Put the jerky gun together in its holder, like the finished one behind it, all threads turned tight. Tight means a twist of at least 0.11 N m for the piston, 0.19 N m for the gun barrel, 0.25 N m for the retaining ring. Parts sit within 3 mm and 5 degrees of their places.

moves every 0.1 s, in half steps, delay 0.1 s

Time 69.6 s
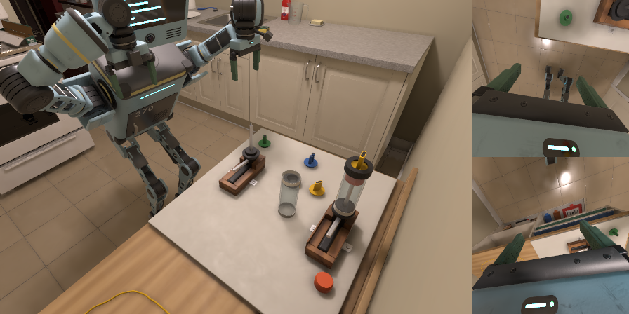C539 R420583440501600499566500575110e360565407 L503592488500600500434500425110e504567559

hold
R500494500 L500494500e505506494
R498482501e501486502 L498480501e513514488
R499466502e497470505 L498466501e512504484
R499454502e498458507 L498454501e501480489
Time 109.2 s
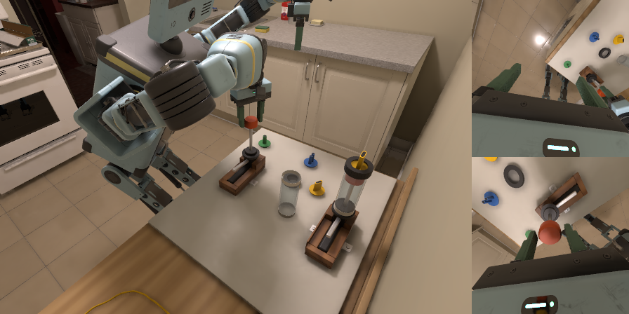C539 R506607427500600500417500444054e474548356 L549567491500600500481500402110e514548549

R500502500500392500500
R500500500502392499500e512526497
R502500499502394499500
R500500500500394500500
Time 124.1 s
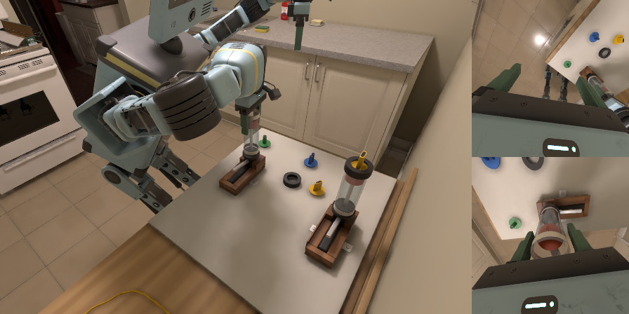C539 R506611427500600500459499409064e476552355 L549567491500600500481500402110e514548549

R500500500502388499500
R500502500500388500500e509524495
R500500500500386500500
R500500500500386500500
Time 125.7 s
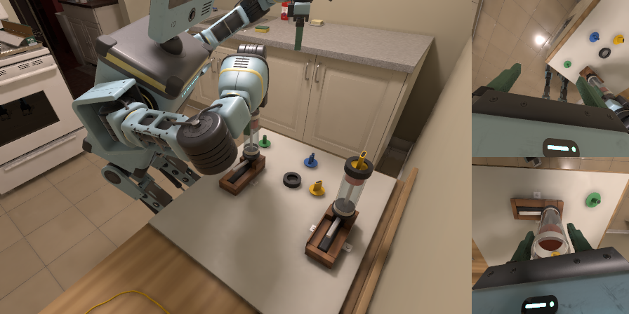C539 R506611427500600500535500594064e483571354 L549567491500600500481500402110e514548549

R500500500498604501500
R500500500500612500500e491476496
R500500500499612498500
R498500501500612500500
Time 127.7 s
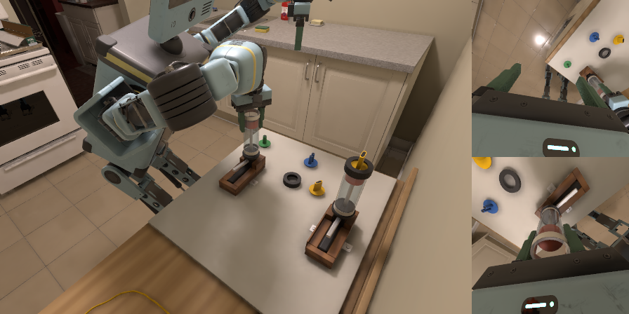C539 R506612427501600500404501472050e474548356 L549567491500600500481500402110e514548549

R498500501501566502500
R500498500501524502500
hold
hold
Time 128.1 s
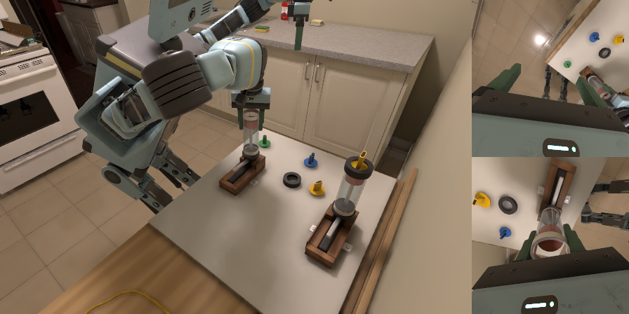C539 R506612427500600500401500512050e472543358 L549568491500600500481500402110e514548549

hold
hold
R498498501
hold
R498496501
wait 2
R498498501500454500514
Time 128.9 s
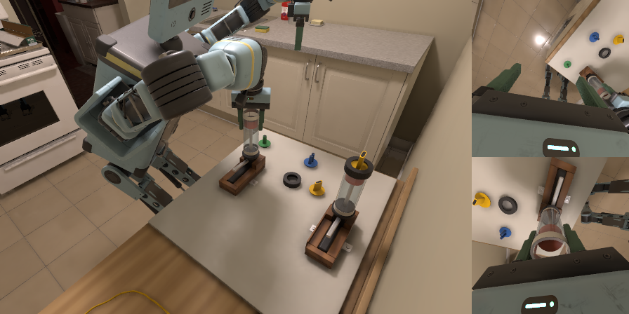C539 R506612427500600500401500512050e472543358 L549568491500600500481500402110e514548549

R498498501500408500500
R500498500501388502500
R502500499501388502500e512528492
R500502500500388500500
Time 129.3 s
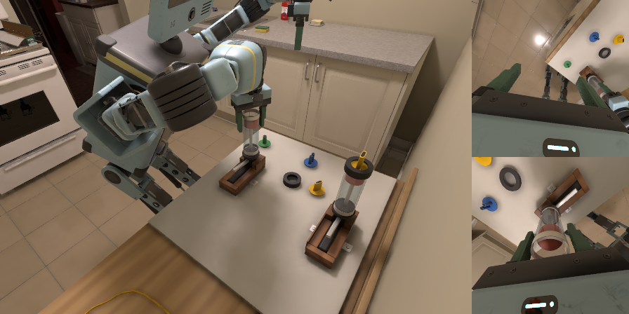C539 R506611427500600500409500460064e474548356 L549567491500600500481500402110e514548549

R500502500500386500500
R500500500500386500500
R499500498500388500500e509522495
R499502498500388500500
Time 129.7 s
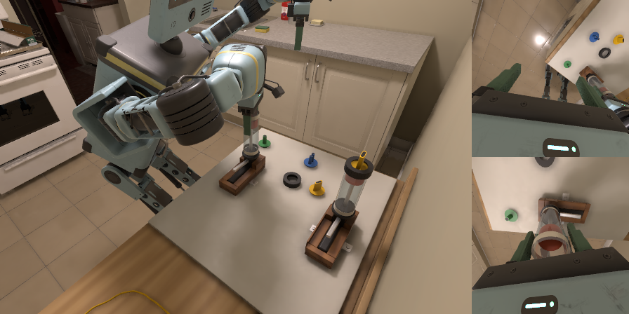C539 R506611427500600500479500402064e477554355 L549567491500600500481500402110e514548549

R500502500502388501500
R500500500502388501500e510526499
R500500500500388500500
R500500500500388500500
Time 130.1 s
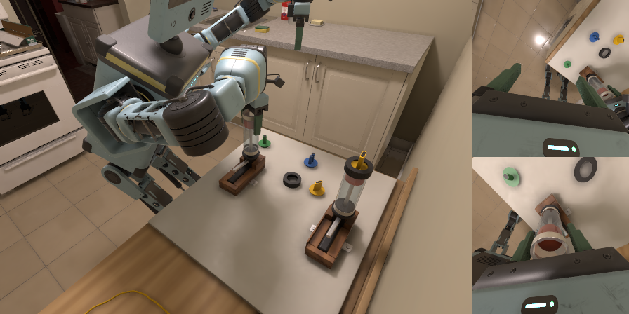C539 R506611427500600500558500418064e479560354 L549568491500600500481500402110e514548549

R500500500502388499500e505520496
R500500500502388499500
R500500500500386500500
R500500500500386500500
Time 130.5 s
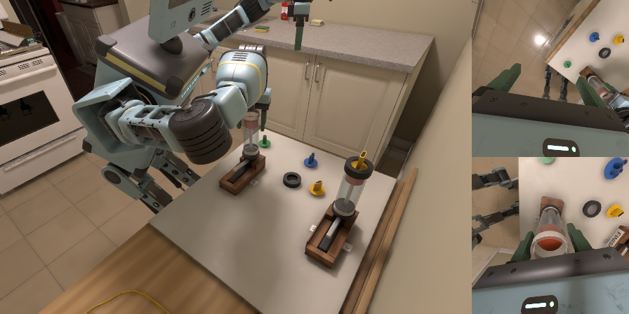C539 R506611427500600500599500488064e480564353 L549567491500600500481500402110e514548549

R500502500501388502500e506518500
R500502500501388502500
R500500500500388500500
R500500500502388499500e507522502
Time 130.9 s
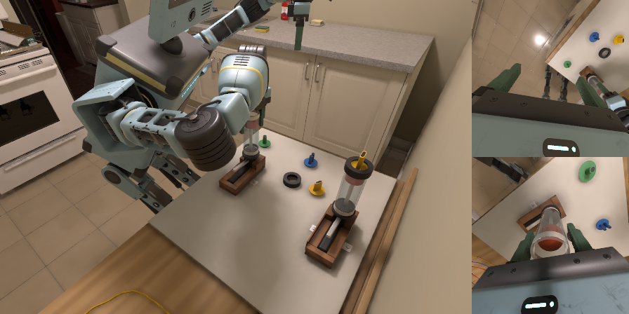C539 R506612427500600500576500565064e482569354 L549567491500600500481500402110e514548549

R500500500502402499478
R500500500500480500500
R500500500498564501500e495484497
R499500498498604501500
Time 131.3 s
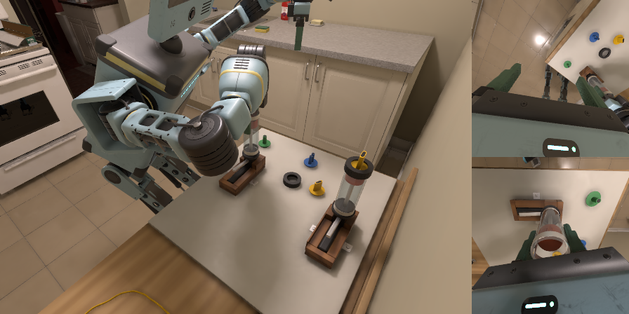C539 R506611427500600500546500589051e483573354 L549568491500600500481500402110e514548549

R499500498498612501500
R499500498498614501500e494478500
R500500500498614501500
R498500501498612501500e492472500
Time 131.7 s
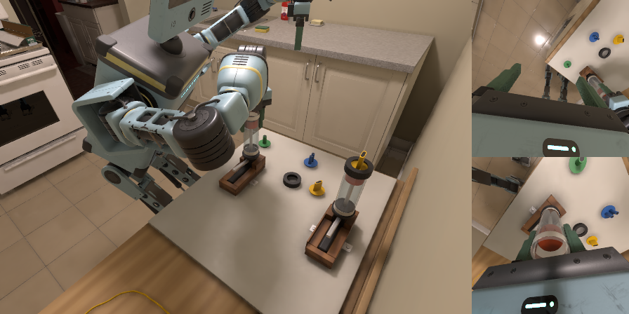C539 R506612427500600501593499536051e481568353 L549567491500600500481500402110e514548549

R498500501498612501500
R500500500499614502500
R500500500499614502500
R500500500499612502500e493474504
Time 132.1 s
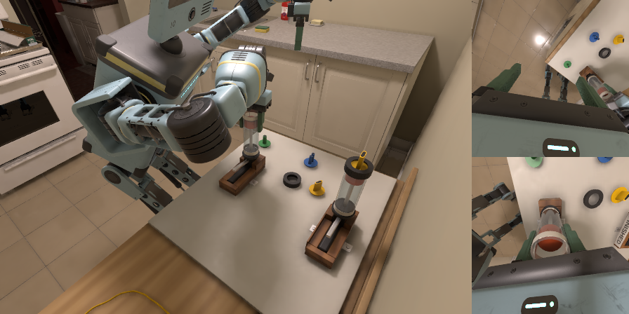C539 R506612427501600501584500446051e480563353 L549568491500600500481500402110e514548549

R498500501499612502500
R498500501499612502500
R498500501499612502500e491474505
R498500501499614502500
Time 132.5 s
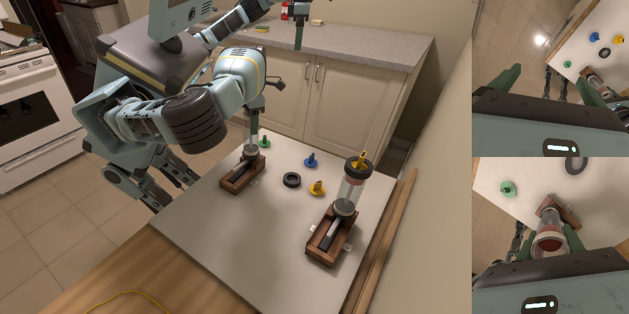C539 R506612427501600500517500401051e478558354 L549568491500600500481500402110e514548549

R498500501499612502500
R498500501499612502500e490470507
R498500501501612502500
R498500501501612502500
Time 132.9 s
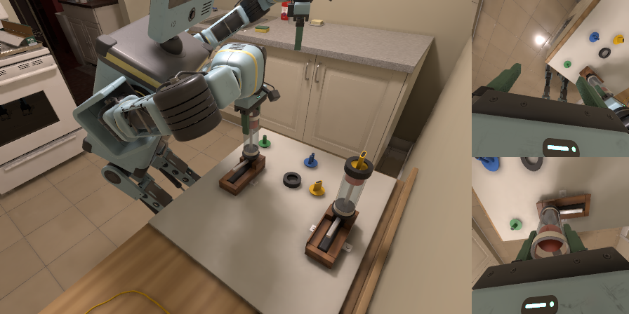C539 R506612427501600500447500415051e476552355 L549567491500600500481500402110e514548549

R500500500501614502500
R500500500501614502500e489472512
R500500500501604502500
R498500501500566500500
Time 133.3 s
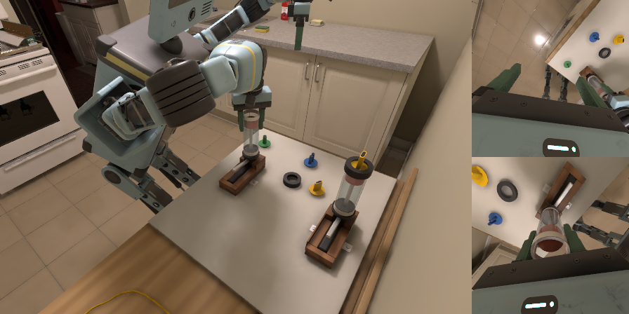C539 R506612427500600500402500483051e473546357 L549568491500600500481500402110e514548549

hold
R500500500501504502500
hold
hold
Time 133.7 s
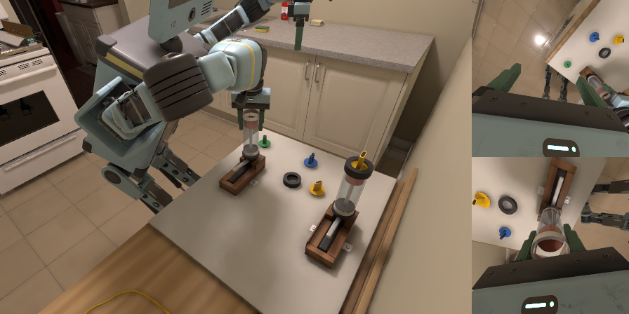C539 R506612427500600500401500512051e472544357 L549567491500600500481500402110e514548549

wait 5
R498502501501454502513
R498502501501406502500
R500502500501388502500e512526492
R502500499502388499500
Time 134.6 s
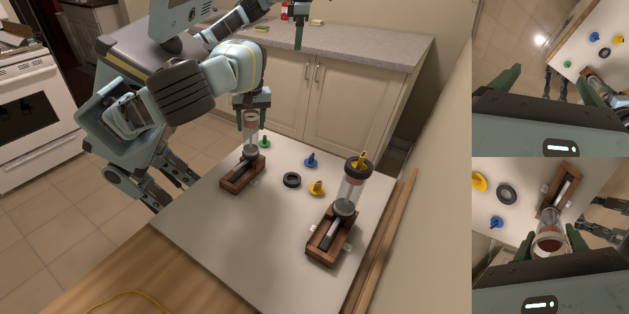C539 R506612427500600500402500479064e474547356 L549567491500600500481500402110e514548549

R500500500502388499500
R500500500500388500500
R500500500500388500500e511526495
R500500500500386500500
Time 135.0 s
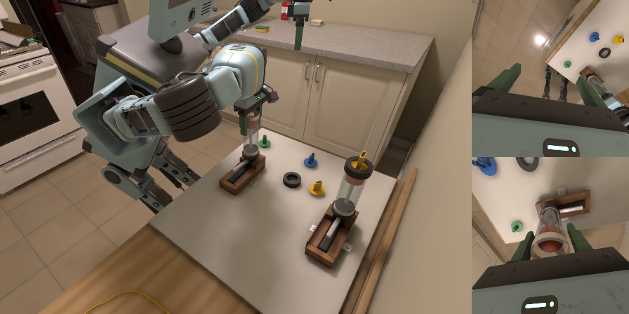C539 R506612427500600500450500414064e476553355 L549567491500600500481500402110e514548549

R499500498500386500500e510524497
R500500500502388499500
R500500500502388499500e507522496
R500502500500388500500
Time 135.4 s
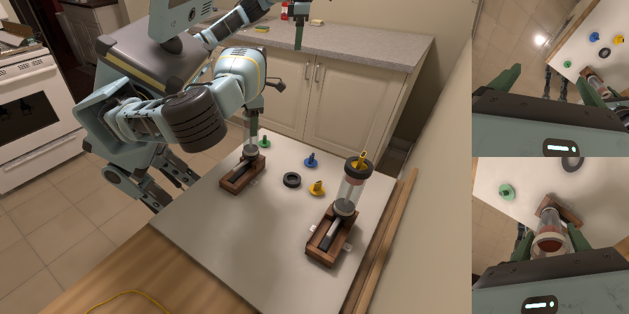C539 R506612427500600500530500405064e478559354 L549567491500600500481500402110e514548549

R500502500500388500500
R500500500501386502500e507524496
R500500500501388502500
R500500500502388499500e506520500
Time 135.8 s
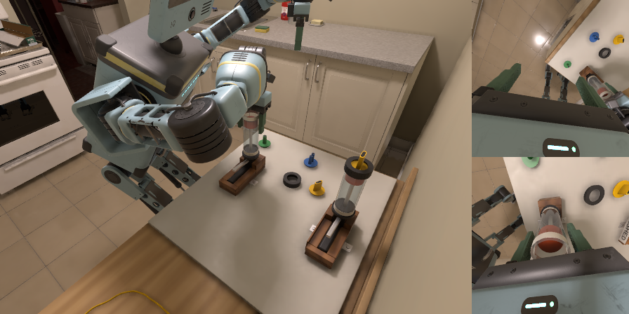C539 R506612427500600500586500449064e480564353 L549568491500600500481500402110e514548549

R500500500502388499500
R499500498500388500500
R500502500501388502500e507518502
R502500499501388502500
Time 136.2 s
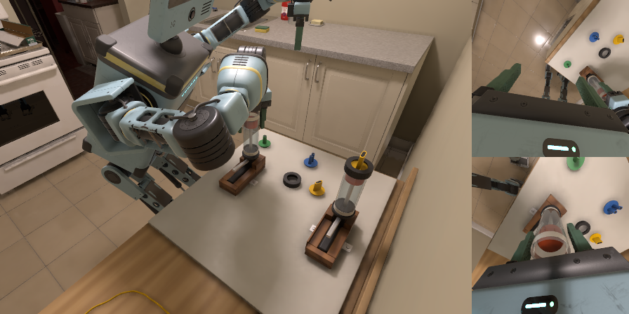C539 R506612427500600500592500539064e482569353 L549567491500600500481500402110e514548549

R500500500502386499500
R500500500502402499479
R500500500500480500500e501498504
R500500500498564501500
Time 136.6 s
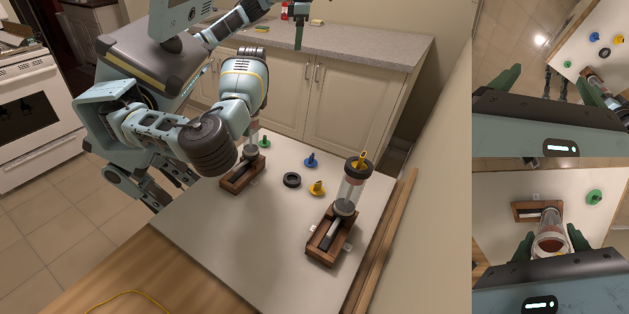C539 R506612427500600500536500593056e483573354 L549568491500600500481500402110e514548549

R499502498498604501500
R499502498498612501500e494478500
R500500500498614501500
R500500500498614501500
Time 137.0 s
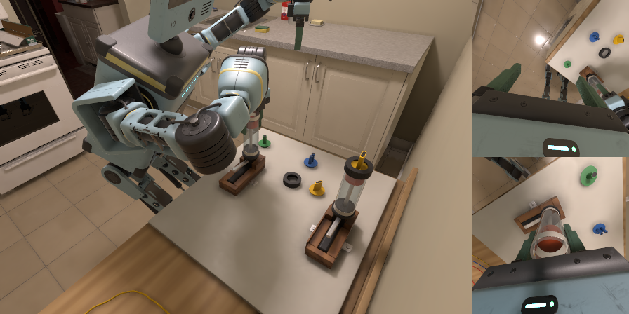C539 R506612427500600501583499555051e482570353 L549567491500600500481500402110e514548549

R500500500496612501500e494474502
R499500498498612501500
R498500499498612501500
R500500500498614501500e495478506
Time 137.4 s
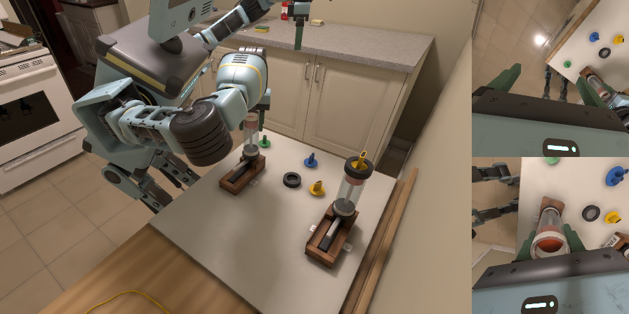C539 R506612427501600501597500476051e480565353 L549567491500600500481500402110e514548549

R500500500497612503500
R500500500499612502500e493474506
R498500501499612502500
R498500501499612502500
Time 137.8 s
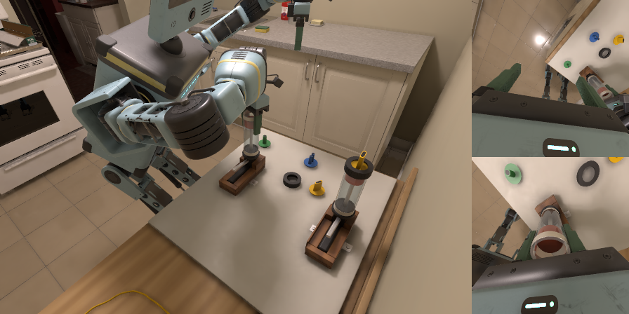C539 R506613427501600500547500412051e479560353 L549568491500600500481500402110e514548549

R498500501499612502500e492472507
R498500501499614502500
R498500501499614502500
R498500501499612502500e492474509
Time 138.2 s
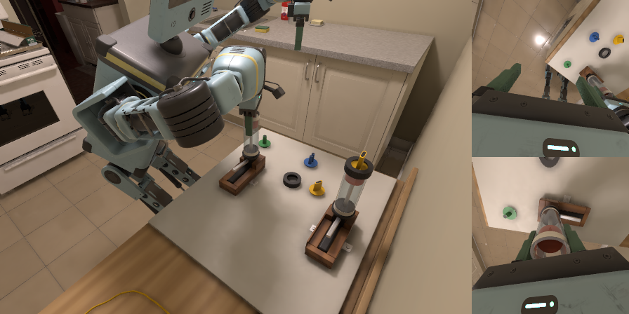C539 R506613427501600500476500403051e477555354 L549567491500600500481500402110e514548549

R498500501501612502500
R500500500501612502500
R500500500501612502500e488472510
R498500501501606502500
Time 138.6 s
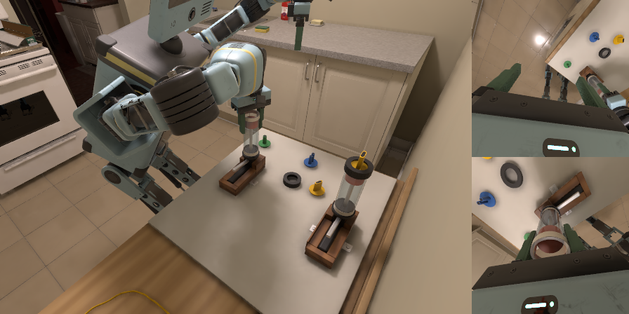C539 R506613427501600500408500461051e475549356 L549568491500600500481500402110e514548549

R498500501501566502500
R498500501501524502500
hold
hold
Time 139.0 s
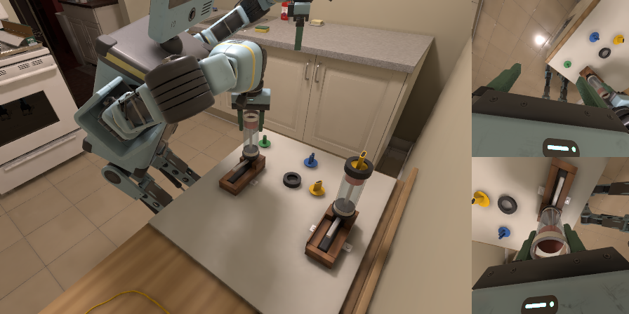C539 R506613427500600499401501511051e473545357 L549568491500600500481500402110e514548549

R500500500501454502513
R500500500501408502500e510522491
R499500498502390501500
R500500500502390501500
